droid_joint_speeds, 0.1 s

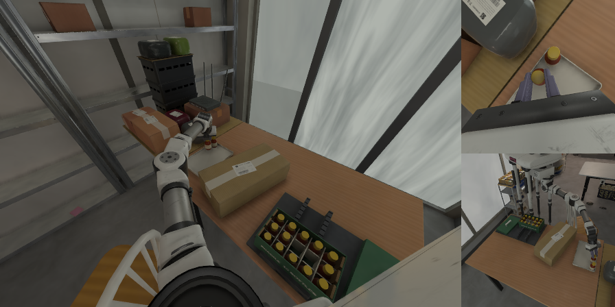R joints -9 88 97 43 99 55 -26, 1031 -167 104, 50 -11 -86, -21 -98 0, 24. Torso joints 619. Base. Head -21 41. Camera 250 -30 668, 70 -26 -66, -35 -94 0

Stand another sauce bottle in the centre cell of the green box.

[-0.36, 0.27, -0.25, 0.58, -0.28, 0.22, 0.58, 0.82, 0.000, 0.000, 0.000, 0.00, 0.00, 0.00]
